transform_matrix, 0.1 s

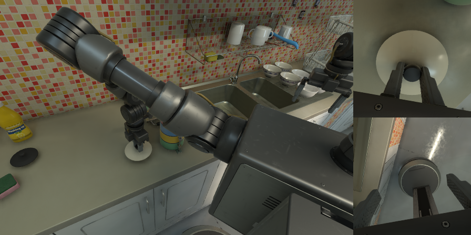R 457 -7 322, 0 0 -100, 0 -100 0, 110. L 105 549 52, 0 0 -100, -30 -95 0, 27. Base. Camera -256 186 678, 67 34 -66, 51 -86 7
right matrix: 1.000 0.000 0.000 0.457 0.000 -1.000 -0.001 -0.007 0.000 0.001 -1.000 0.322; gripper: 0.110
left matrix: 0.954 -0.300 -0.003 0.105 -0.300 -0.954 0.000 0.549 -0.003 0.001 -1.000 0.052; gripper: 0.027
base: 0.000 0.000 0.000

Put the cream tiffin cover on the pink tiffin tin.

right matrix: 1.000 0.000 0.000 0.457 0.000 -1.000 0.000 -0.007 0.000 0.000 -1.000 0.322
left matrix: 0.954 -0.300 -0.001 0.110 -0.300 -0.954 0.001 0.582 -0.002 0.000 -1.000 0.076; gripper: 0.000
